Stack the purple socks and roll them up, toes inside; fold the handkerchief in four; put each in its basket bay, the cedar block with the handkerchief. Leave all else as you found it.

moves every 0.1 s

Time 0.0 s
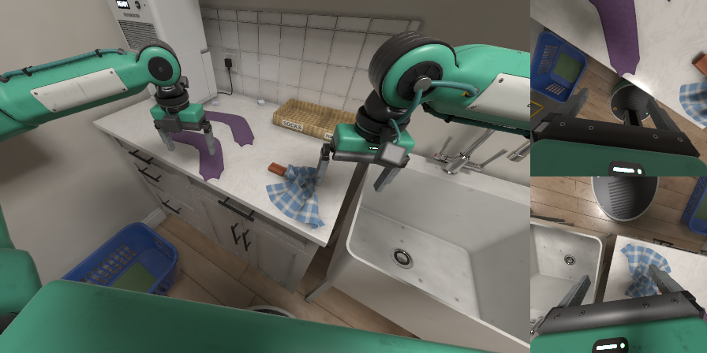C546 R545576312501600500401501512110e634533292 L448584350500600499599500488110e367543308 E508546

R500499499 L500499499
R500497499 L500497499
R501492499e500493500 L500492499e501493501
R501484498e500485500 L501484498e501484501
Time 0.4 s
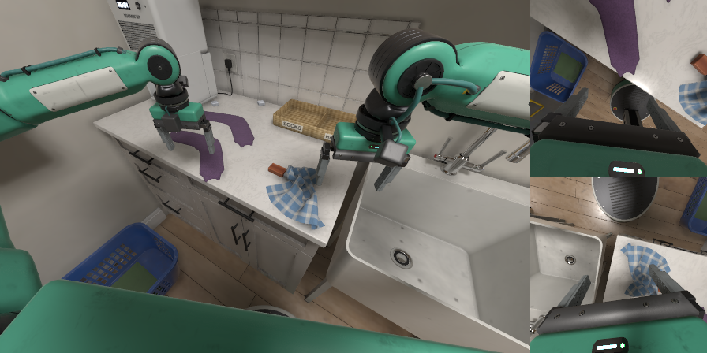C546 R545576312501600499401501512110e634534292 L448584350500600499599500488110e367544308 E508546

R500478498e500480501 L501477498e501479502
R500474498e499478501 L501473498e502478502
R500474499e499479500 L500474499e502478502
R500479500e500482500 L500479499e501481501
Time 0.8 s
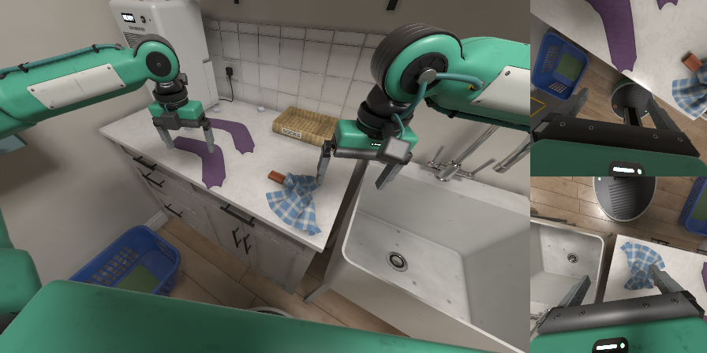C546 R545574312501600500401501512110e634533292 L448582350500600499599500488110e367543308 E508546

R501482499e500484501 L500481499e501483502
R501479499e500481501 L501479499e501480502
R500478499e500479501 L501478499e501478501
R500479498e500480501 L500479499e501479501
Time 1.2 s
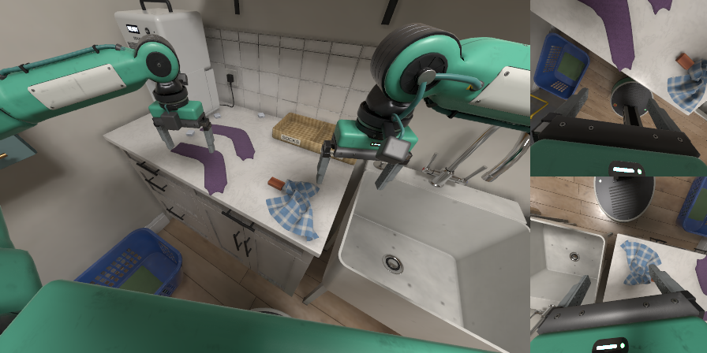C546 R545574312501600499401501513110e634534292 L448583350500600499599500488110e367543308 E508546

R500479498e500480501 L500478499e501479501
R500479499e500480500 L500479499e501479501
R501485499e500484501 L501485498e501483501
R501492499e501491501 L501492498e501490502
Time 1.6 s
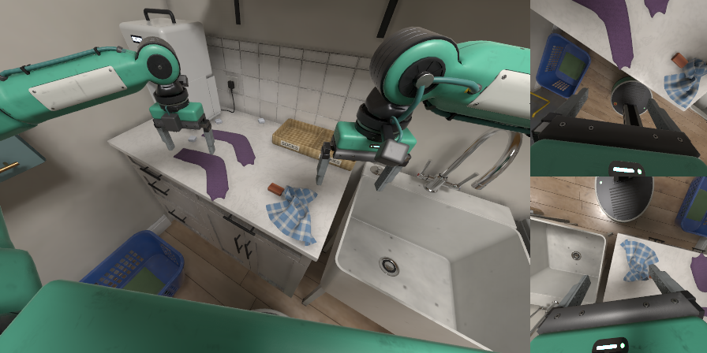C546 R545576312501600499401501512110e634534292 L448584350500600499599500488110e367543308 E508546

hold
hold
hold
L500498499
hold
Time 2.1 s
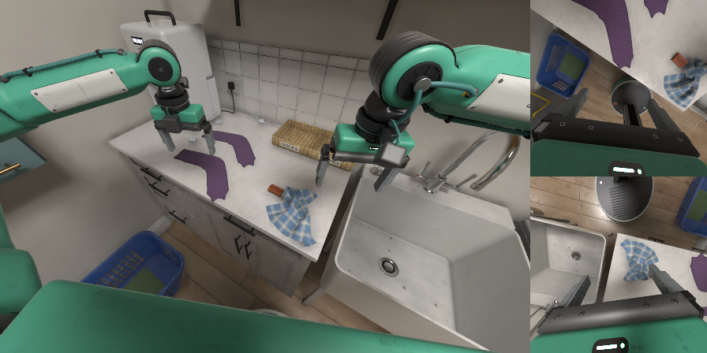C546 R545576312501600499401501513110e634534292 L448584350500600499599500488110e367543308 E508546

E511500
E532499
E553499
E557498
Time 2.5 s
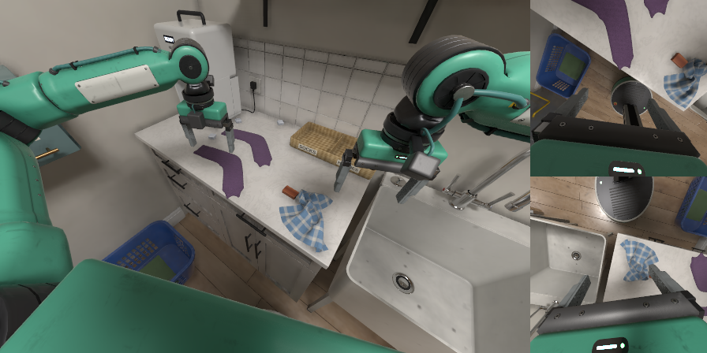C546 R553576307501600499403501523110e640534277 L461584355500600499597500477110e376543322 E514546

E541499
hold
hold
hold
